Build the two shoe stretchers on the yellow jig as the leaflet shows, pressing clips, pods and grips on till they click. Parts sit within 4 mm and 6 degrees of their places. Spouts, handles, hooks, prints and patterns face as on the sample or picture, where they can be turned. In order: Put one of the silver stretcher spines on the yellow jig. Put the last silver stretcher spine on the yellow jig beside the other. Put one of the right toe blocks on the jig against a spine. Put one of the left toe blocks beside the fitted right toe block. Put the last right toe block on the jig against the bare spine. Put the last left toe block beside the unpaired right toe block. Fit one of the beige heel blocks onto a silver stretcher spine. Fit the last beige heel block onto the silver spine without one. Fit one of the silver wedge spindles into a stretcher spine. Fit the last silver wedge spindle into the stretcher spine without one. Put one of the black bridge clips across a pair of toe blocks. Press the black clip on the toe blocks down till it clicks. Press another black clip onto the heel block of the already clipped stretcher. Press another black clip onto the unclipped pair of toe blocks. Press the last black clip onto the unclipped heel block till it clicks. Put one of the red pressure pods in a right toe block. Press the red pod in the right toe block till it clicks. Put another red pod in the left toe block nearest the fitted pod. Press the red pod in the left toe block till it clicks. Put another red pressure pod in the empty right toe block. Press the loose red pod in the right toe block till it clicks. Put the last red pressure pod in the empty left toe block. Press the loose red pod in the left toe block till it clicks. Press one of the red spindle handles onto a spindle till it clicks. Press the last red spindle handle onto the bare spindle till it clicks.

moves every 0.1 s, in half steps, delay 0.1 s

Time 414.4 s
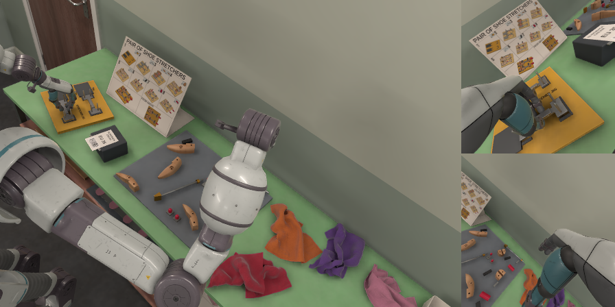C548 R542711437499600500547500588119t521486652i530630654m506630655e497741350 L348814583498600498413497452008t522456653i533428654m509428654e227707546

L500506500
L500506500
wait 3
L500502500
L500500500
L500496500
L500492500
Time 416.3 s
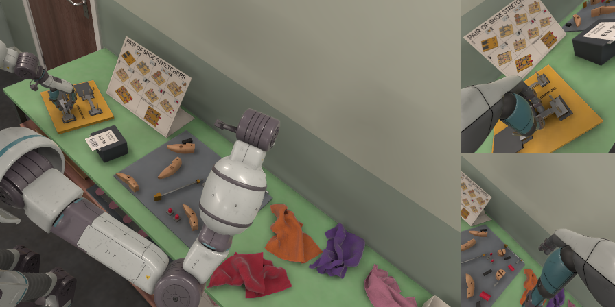C548 R542711437499600500547500588119t521486652i530630654m506630655e497741350 L348814584493600495413491452007t522456653i533428654m509429654e230706548

L499508498
hold
L500502500
L500502500
L500502500
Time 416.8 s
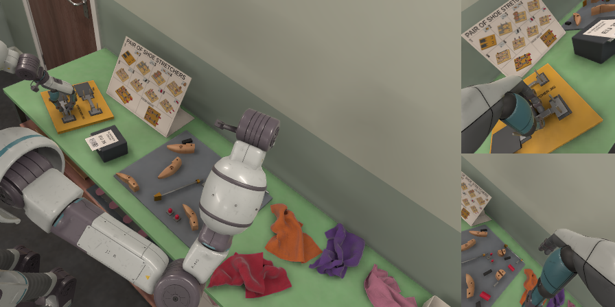C548 R542710437499600500547500588119t521486652i530630654m506630655e496741350 L348815583492600495413491452007t522456653i533428654m509429654e230706549

hold
hold
L500502500t500490497i499504499m500504499
L500504500t500501500i500501500m500501500
L500502500i500499500m500499500
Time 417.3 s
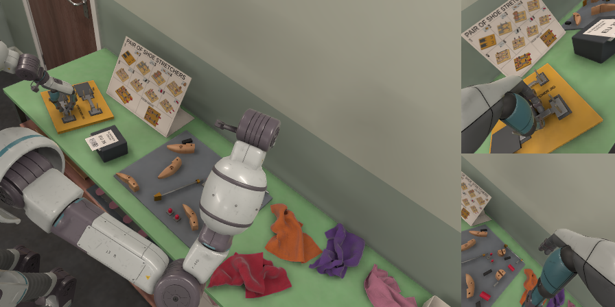C548 R542711437499600500547500588119t521486652i530630654m506630655e497741350 L348816583492600495413491452008t522457653i533428654m509428654e230706549

hold
L500500500t500500499i500498500m500498500
L500498500i500498500
L500494500t500503500i500495500m500495500
L500486500m500496500
L500470500i500498500e495482496
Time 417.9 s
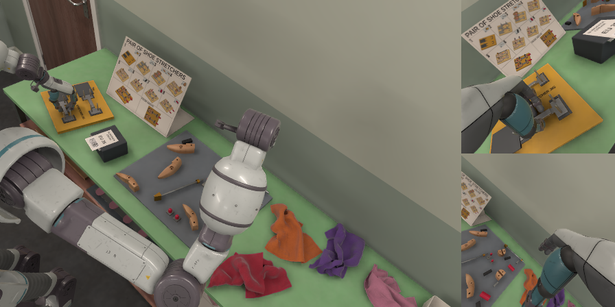C548 R542711437499600500547500588119t521486652i530630654m506630655e497741350 L348815583492600495413491452014t522459653i533425654m509426654e230706549

L500452500i500499500m500498500
L500440500
L500438500
L500438500
L500442500
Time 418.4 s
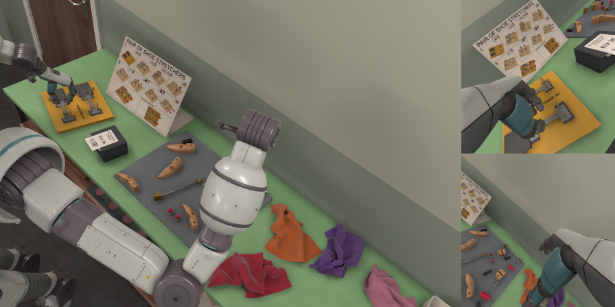C548 R542711437499600500547500588119t521486652i530630654m506630655e496741350 L348802583493600495413491452019t522462653i533422654m509422654e227702546

L500452500
L500462500e494482494
L502472499e502484499
L500482500e502492499
L500494500
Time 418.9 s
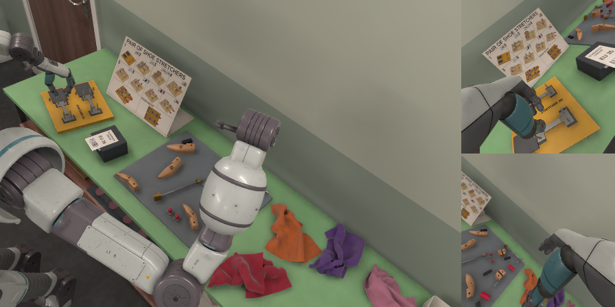C548 R542711437499600500547500588119t521486652i530630654m506630655e497741350 L348792583492600495413491452020t522462653i533422654m509422654e225698544

hold
hold
hold
hold
B500498500
B498493500
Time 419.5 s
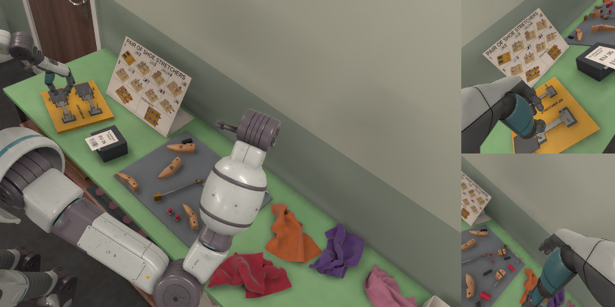C548 R542711437499600500547500588119t521486652i530630654m506630655e496741350 L348791583492600495413491452020t522462653i533422654m509422654e225698544

B496486500
B494478500
L504496495 B492471500
B491467500
B490465500
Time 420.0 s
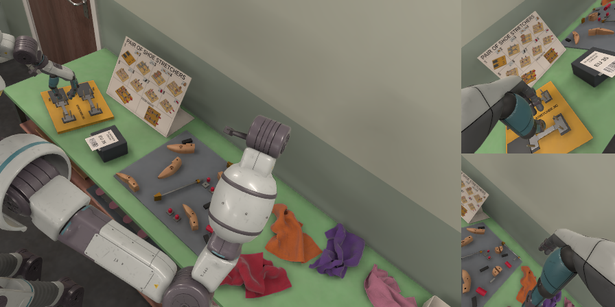C548 R549710431499600500547500588119t521486652i530630654m506630655e503741345 L355791577492600494413491452020t522462653i533422654m509422654e231698538

B490465500
B491467500
B492471501
B494477500
B495484500
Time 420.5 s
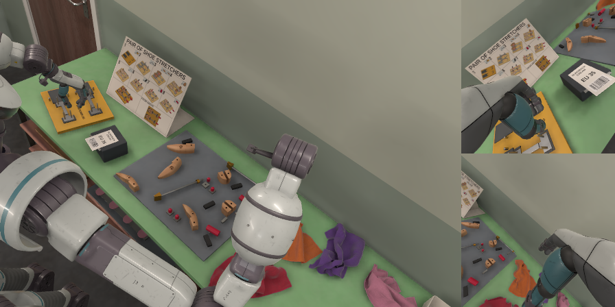C548 R562711418499600500547500589119t521486652i530630654m506630655e515741333 L368791565492600495413490452020t522462653i533422654m509422654e244698526

B498492500
hold
hold
hold
hold
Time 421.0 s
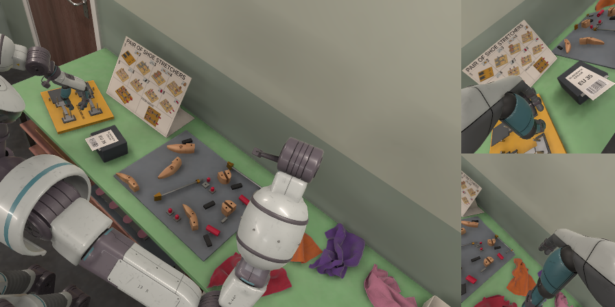C548 R564710417499600500546500589119t521486652i530630654m506630655e519741330 L370791563492600495413491452020t522462653i533422654m509422654e247698523

hold
hold
hold
hold
hold
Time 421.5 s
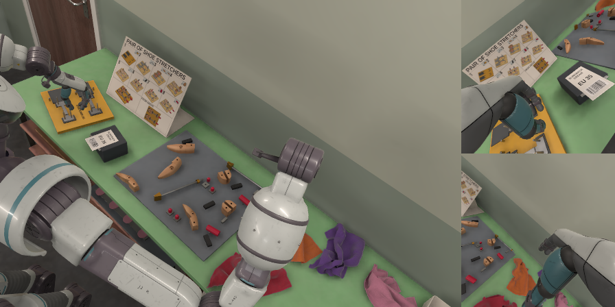C548 R564711417499600500547500589119t521486652i530630654m506630655e519741330 L370791563492600495413491452020t522462653i533422654m509422654e247698523

Lt499503501i500495502m500502499
Lt499516503i498481504m498513489
Lt499533502i494464502m498525466
Lt501539500i490461499m499520452
Lt501538496i492468495m501509453
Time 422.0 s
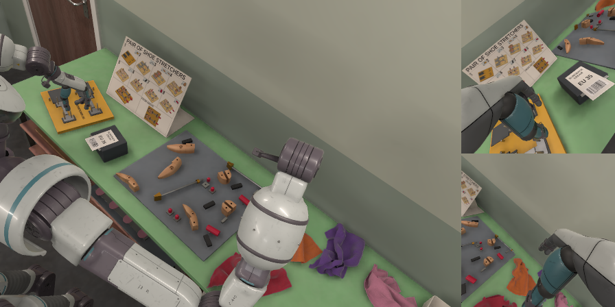C548 R564711417499600500547500589119t521486652i530630654m506630655e519741330 L370791563492600495413491452044t521483656i530396658m507442632e247698523

Li494482495
Lt500512497m501500488
Li498494498m500501496
hold
Lm500500499
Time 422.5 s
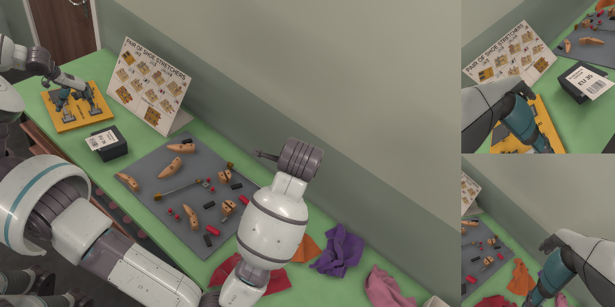C548 R564711417499600500547500589119t521486652i530630654m506630655e519741330 L370791563492600495413491452083t522513652i522374654m508446594e247698523

L503498498t500497501i500506501
L511492491t500494501i500511501
L524488481t500491501i500510501
L539492468500502500500t500490501i500507500
L554498454502504499500t500489500i500508500
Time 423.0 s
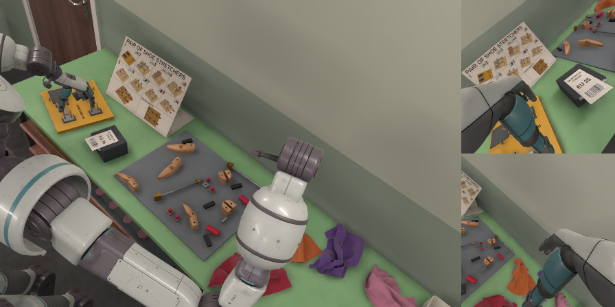C548 R564710417499600500547500589119t521486652i530630654m506630655e519741330 L373789560492600495413491452072t522506653i522382654m508446593e248698524

L570504442502504499500t500489500i500510500e551490535
L580504434501504497500t500489500i500511500e561488540
L589504426501506497500t500490500i500511500
L589510422501506497500t500489500i500511500
L592504424501506497500t500490500i500511500
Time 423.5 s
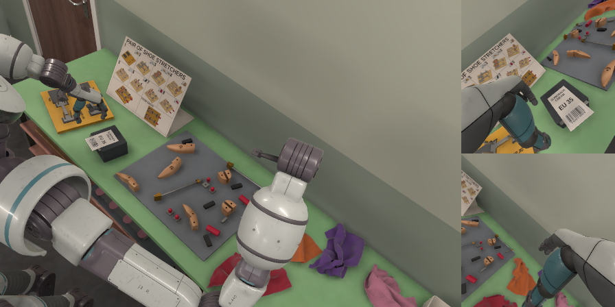C548 R564711417499600500547501589119t521486652i530630654m506630655e519741330 L392791544493600496411492455048t522490653i522398655m508446593e261696533

L591508423501506497500t500490500i500511500e594502544
L591508423501506497500t500491500i500505500e602504542
L593508422501506497500t500491500i500505500e607506539
L591512423501506497500t500498500i500505500m500500499
L592506424t500502500i500501500m501500500
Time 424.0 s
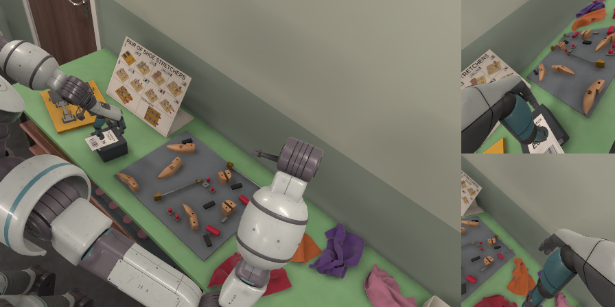C548 R564711417499600500547501589119t521486652i530630654m506630655e519741330 L415792524494600497409494460028t522476653i522409655m508446593e286697544

L590508424501504497500t500499500i500501500m500500501
L591508423501506497500t500497500i500502500m500500501e618518519
L591508423501506497500t500489498i501511498m500500497e621516512
L591508423501506497500t500498500i500499500m500499500e620520506
L591510423501506497500i500497500m500500501e623524499
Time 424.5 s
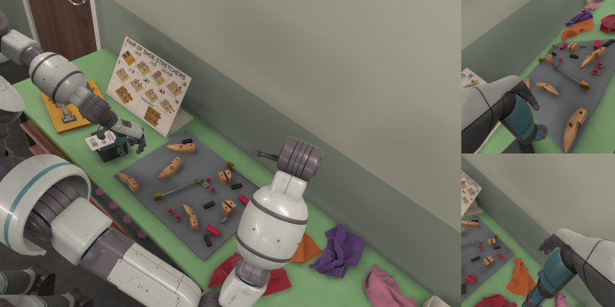C548 R564710417499600500547500589119t521486652i530630654m506630655e519741330 L438794505496600498407495464020t522471653i523416654m509446591e316702550

L591508423502506496500i499494501m500500502e620522494
L591508423502506496500t500501500e620522487
L592508424500506496500e616522480
L591512423501506497500
L590510424501506497500
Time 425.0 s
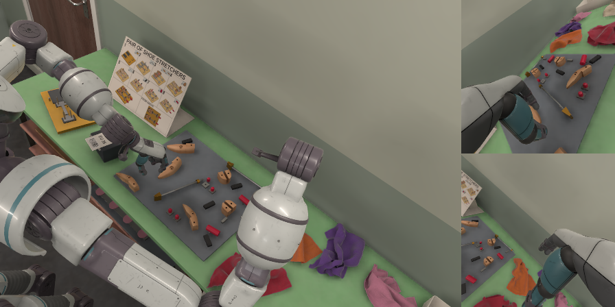C548 R564711417499600500547501589119t521486652i530630654m506630655e519741330 L462797485498600499405497469025t522473653i522411655m509446593e347707547

L590510424501506497500
L590512424500506496500
L590512424
L588514425502504496500
L585516428502506496500
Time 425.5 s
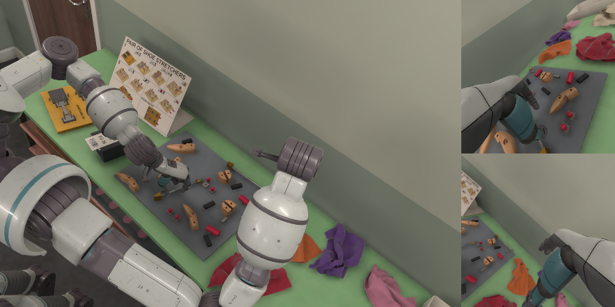C548 R564710417499600500547501589119t521486652i530630654m506630655e519741330 L485800466499600499404499473025t522473653i522411655m509446593e375713537

L576518436e568558453
L563522449500504496500e539594460
L541528464e516610468
L521530485e498598478
L507528496e490576487
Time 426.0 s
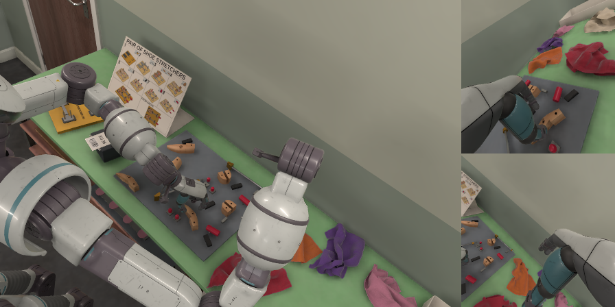C548 R565711417499600500547500589119t521486652i530630654m506630655e519741330 L501805452501600500403501476025t522473653i522411655m509446593e391729526

Le491542496
L500504500
hold
hold
L500510500500502500500e495516496
L502520499e493534492
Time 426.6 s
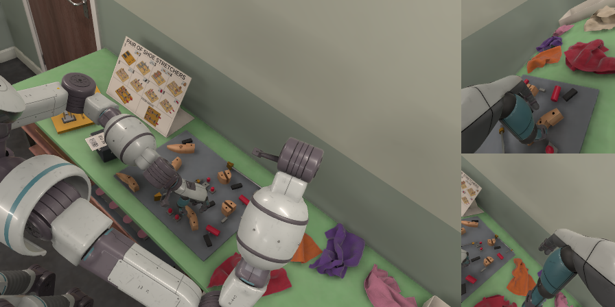C548 R564711417499600500547500589119t521486652i530630654m506630655e519741330 L501808452502600500403502476025t522473653i522411655m509446593e389739524

L503528498e489556486
L503530498e487566482
L502528499e485560483
L500526500t500498500i500502500e487548487
L500516500t500497500i500503500m500500499e488538488
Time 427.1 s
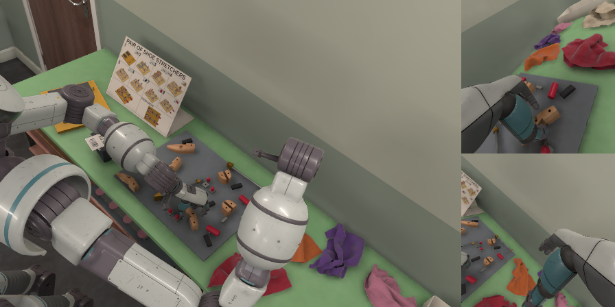C548 R564711417499600500547500589119t521486652i530630654m506630655e519741330 L502814451501600500403501477025t522473653i522411655m509446593e387752521

L498512501t500490498i501509498m500500497e491532489
Lt500499500i500501500m499500500e494520494
Lm500500501
L500500500
Lt500501500i500500501
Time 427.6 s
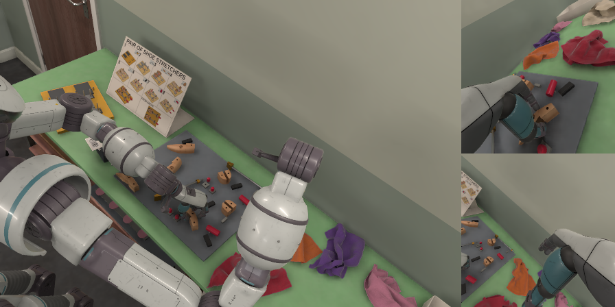C548 R564711417499600500547500589119t521486652i530630654m506630655e519741330 L502816452502600500403502477018t522469653i522414654m508446592e385758519

Lt500496500i501505500
hold
Li501507500
Lt499497500i500505500
Lt499497500i500505500
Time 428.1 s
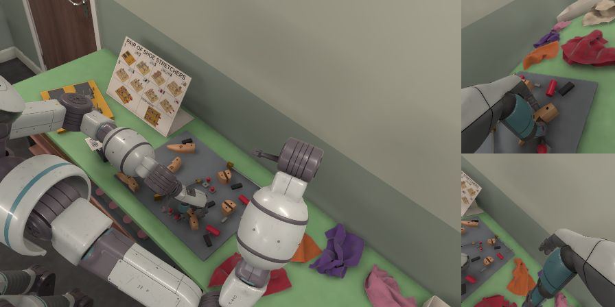C548 R564711417499600500547500589119t521486652i530630654m506630655e519741330 L502817452502600500403502477014t522466653i523418655m509446593e385758519

Lt500497500i501506500
Lt501497499i501505498m500500499
Lt502489497i502512496m500500497
L500500500501502502500t503481494i503518493m500501496
Lt503479494i503519494m500500496
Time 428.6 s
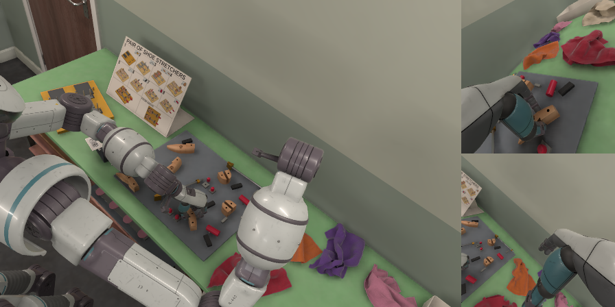C548 R564711417499600500547500589119t521486652i530630654m506630655e519741330 L502817452502600500403502477011t521465653i524423654m509446592e385758519

L500494500500500500500m500500496e497510495
L500490500m500500496e493520492
L500480500m500500496e498510497
L500472500m500500496
L500462500
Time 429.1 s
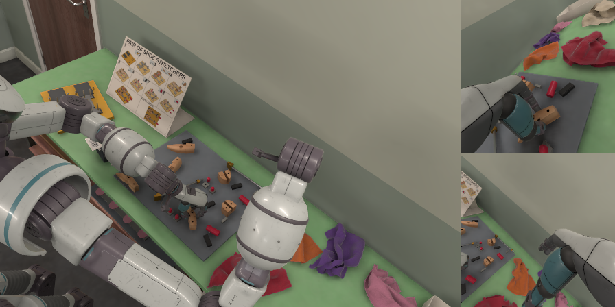C548 R564711417499600500547500589119t521486652i530630654m506630655e519741330 L502815452501600500403501477009t521464653i524424654m509446585e384760518

L500456500m500500496
L501440502
L500428500
L500424500m500499498e511466507
L501434497
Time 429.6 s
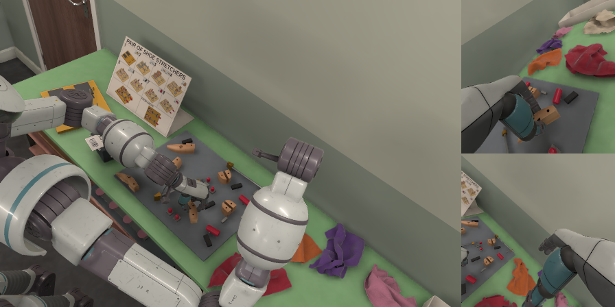C548 R564711417499600500547500589119t521486652i530630654m506630655e519741330 L502801452502600500403502477009t521464653i524424654m509446581e386753521

L502454499
L502470499
L500488500
hold
hold
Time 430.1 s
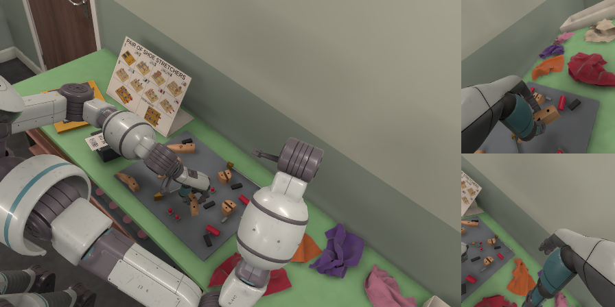C548 R564711417499600500547500589119t521486652i530630654m506630655e519741330 L502791452501600500403501477009t521464653i524424654m509445579e388748522

hold
B500502500
B500506500
B501510500
L497498502 B501515500
B501519500
